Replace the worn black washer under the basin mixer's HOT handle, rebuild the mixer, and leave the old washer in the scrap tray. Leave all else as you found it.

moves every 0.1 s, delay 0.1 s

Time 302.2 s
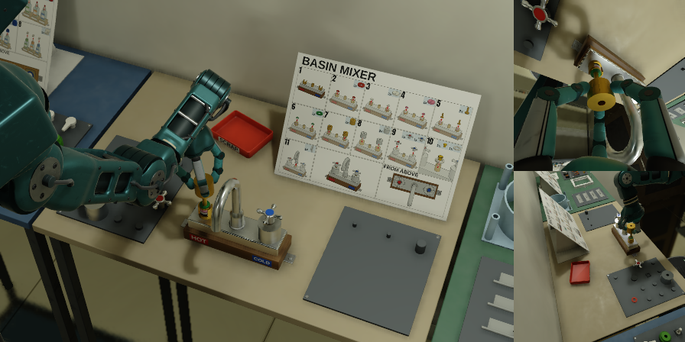C546 R472800533518596479593477472036t500474652i524514652m477513652e448738481

R488495495
R478501490499501500500
R470509486499502500500
R465519483500502500500
R463526482500502500500
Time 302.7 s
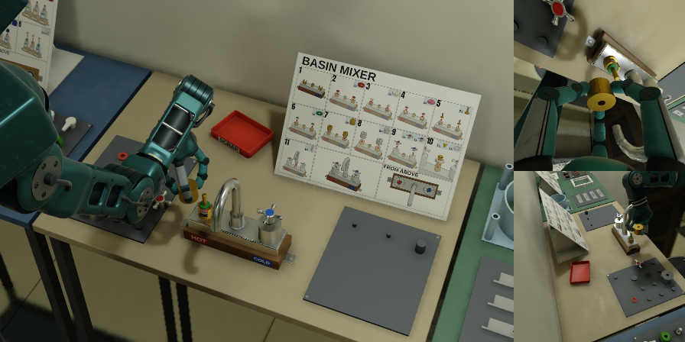C546 R462801528517596479593477470036t500474652i524514652m477513652e443744476

R464532482500503500500
R468536485500503500500
R475539488500503500500
R481540491
R489535494500502500500
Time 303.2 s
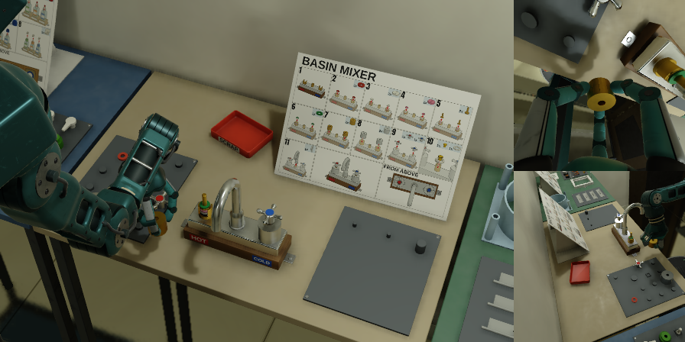C546 R446820520517596477591476466036t500474652i524514652m477513652e433753465

R495527497
R498518499
R499513500501500501500t500516493i481488491m519490491
R500510501
R501508500
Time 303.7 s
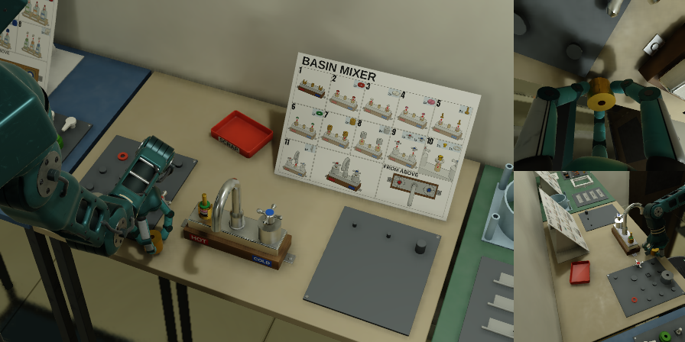C546 R443832519516596477591477465036t500475652i524514652m477513652e432753465

R500505500
R500502500
hold
hold
R500501500t500508497i490494496m510495496
Rt500501500i499500500m501500500
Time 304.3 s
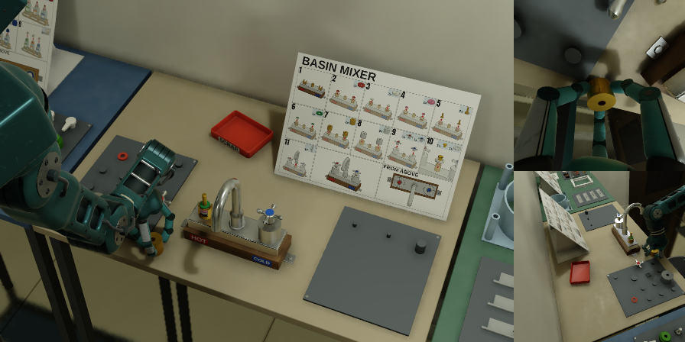C546 R443833519516596478591477465036t500475652i524514652m477513652e433752466

R500500500t500499500i501500500m499500500
R500498500t500498500i501501500m499500500
R500492500t500498500i501501500m499501500
R500486500t500498500i502501500m498501500
R500481500t500497500i503502500m497502500
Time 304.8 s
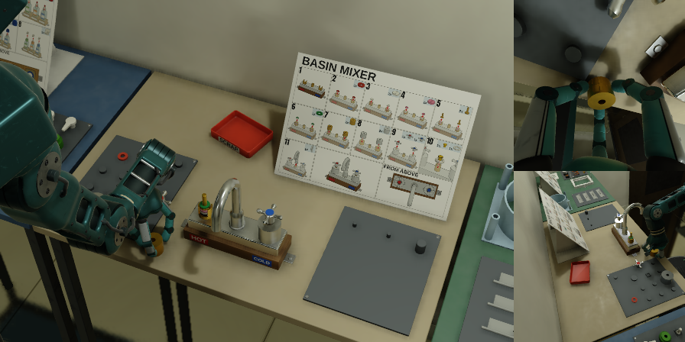C546 R443832519516596478591477465042t500472652i526515652m475515652e432753466

R501477500t500496500i502501500
R505471502502503501500
R510467504504505502500t500498500
R519463508506507503500t500499500
R527462511507508504500t500499500
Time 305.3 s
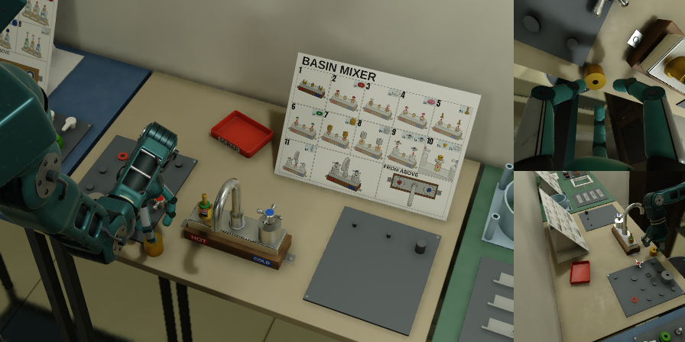C546 R445819520514597481590479461048t500468652i528516652m472516653e433754462

R533465514507508504500
R536470516507507504500
R537476517507507504500
R535483516506507503500
R529493513505506502500
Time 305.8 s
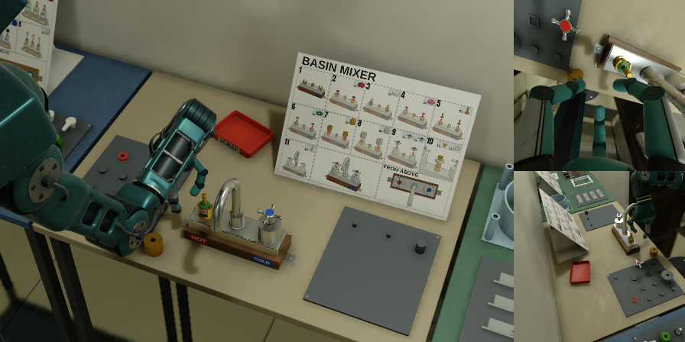C546 R462802528504600492584492447049t500467652i528516652m472516653e442751466

R522502509504504502500
R514511506503503502500
R508517504503503501500
R503518501
R501517500501501500500
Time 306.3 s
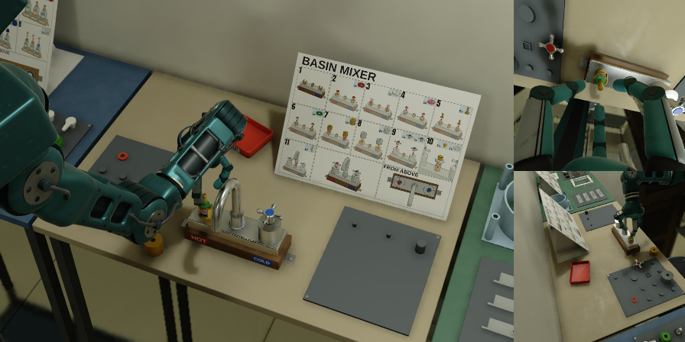C546 R472804533500600499580499440049t500467652i528516652m472516653e449747468

R500514500
R500512500
R500508500
R500503500
hold
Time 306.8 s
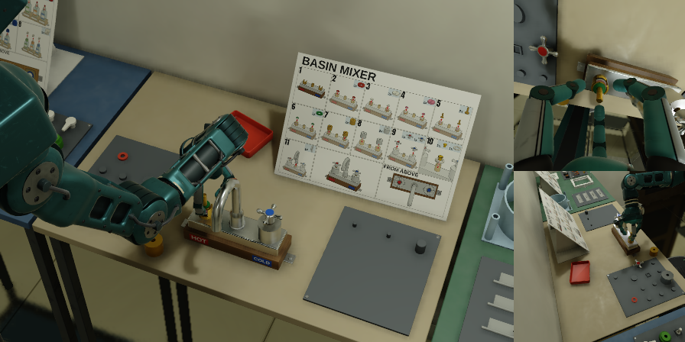C546 R472811533500600500579500439049t500467652i528516652m472516653e449747468

hold
Rt500502500i498499500m503499500
Rt500505500i496498500m504497500
hold
Rt500505500i496498500m504497500
Rt500505500i496498500m504497500
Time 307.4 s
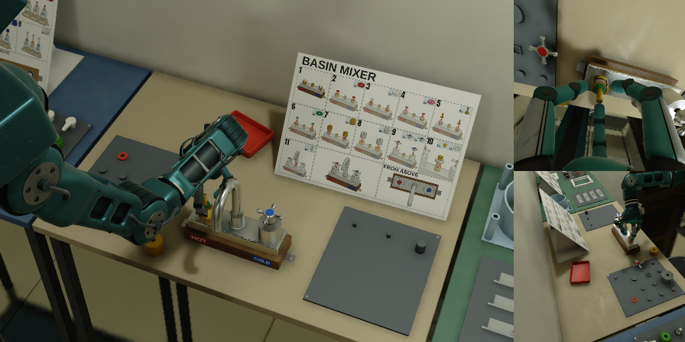C546 R472811533500600500579500439041t500471652i525515652m475514653e449747468

Rt500505500i496498500m504497500
Rt500505500i496498500m504497500
Rt500505500i496498500m505497500
Rt500505500i496498500
Rt500505500i496498500m505497500
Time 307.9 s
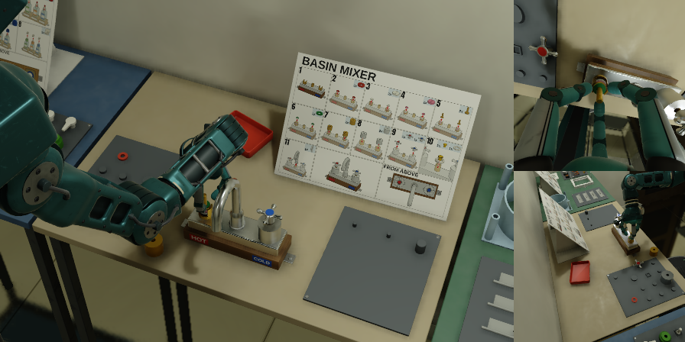C546 R472811533500600500579500439027t500479652i520511652m481511653e449747468

Rt500505500i496498500m505497500
Rt500505500i496498500m505497500
Rt500505500i496498500m505497500
Rt500505500i496498500m505497500
Rt500504500i496498500
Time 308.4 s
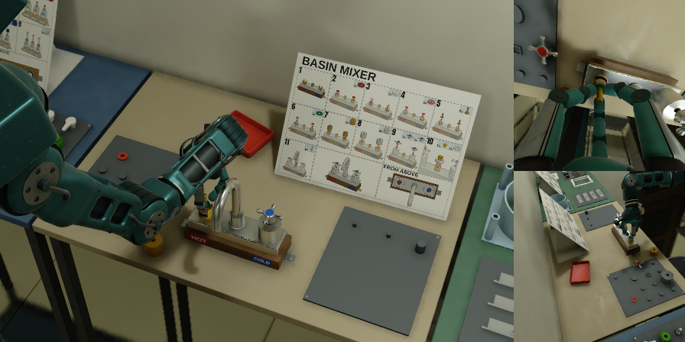C546 R472811533500600500579500439012t500487652i515508652m488507653e449747468

Ri496497500
Rt500501500i496497500
Rt500504498i495497497m506496496
Rt500508496i491495494m511493493
Rt500509495i490494493m513493492
R500499500
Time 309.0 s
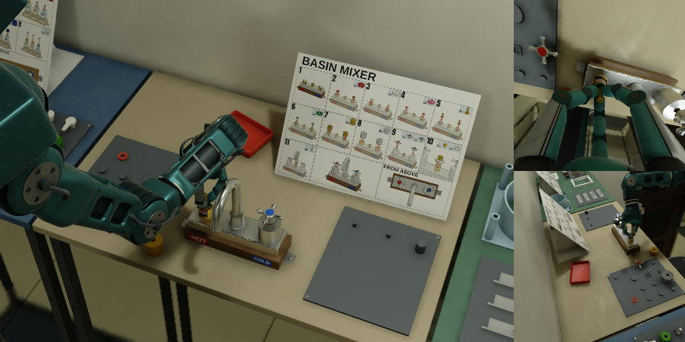C546 R472811533500600500579500439006t500490652i511506652m491505652e449747468

R500493500t500509495i489494493m513493492
R499488500
R495487500500497500500t500509495i488493493m513492492
R488490500500493500500
R477498500500489500500t500510495m514492492
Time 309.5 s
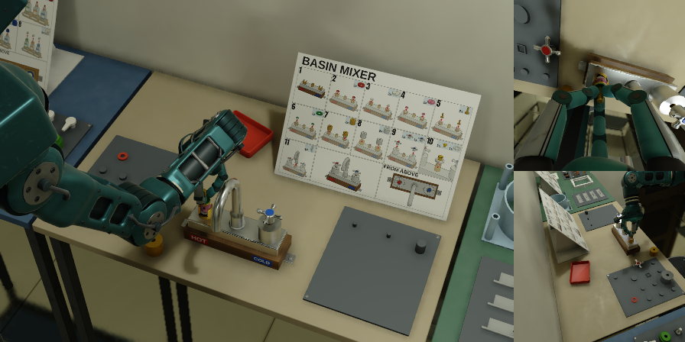C546 R472807533500600500580500440005t500490652i511506652m491505652e449747468

R468508500500486500500
R464518500500484500500i487492492m514491491
R466526500500482500500t500511494
R471532500500481500500
R478536500500482501500i486492491m515491490
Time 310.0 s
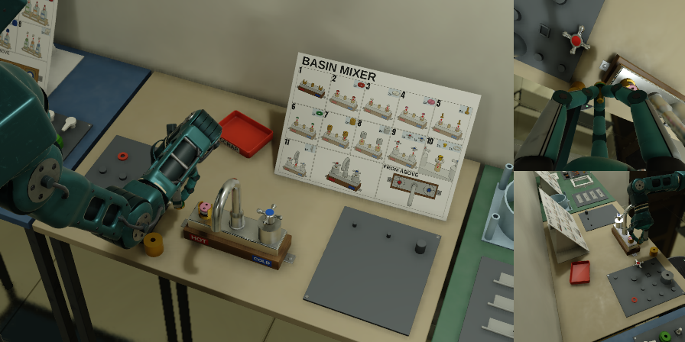C546 R456813533500600500593500463004t500490652i511506652m492505652e442749468

R487533500500485501500t500512493i484491490m517490489
R494528500500488500500
R497520500
R499514500500498500500
R500510500
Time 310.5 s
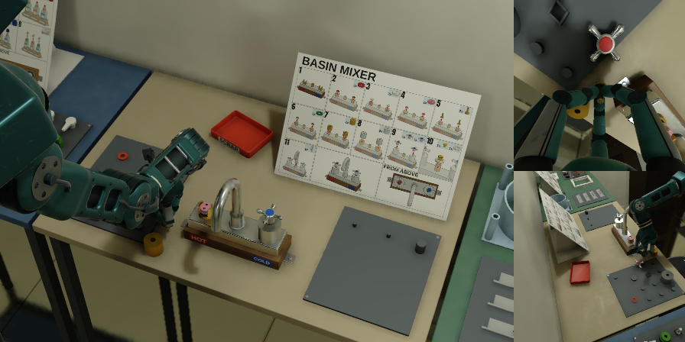C546 R449829533500600500599500487004t500491651i511506651m492505652e442745475

R500509500
hold
hold
hold
hold
